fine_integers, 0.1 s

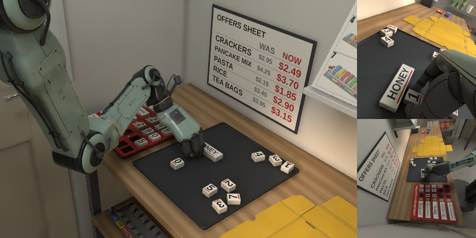R 526 239 25, 27 7 -96, 31 -95 2, 13, tips 19 33 148, 21 79 150, 8 52 89, -13 48 80. Camera 100 -685 775, 32 78 -53, 93 -36 2
52631,23922,2523,-30464,-4907,-4323,1344,1922,3321,14827,2056,7905,15020,787,5244,8929,-1334,4834,7963

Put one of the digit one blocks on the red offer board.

52609,23875,2509,-30457,-4913,-4322,882,1922,3621,14827,2056,7405,15020,781,5247,8944,-1381,4832,7995
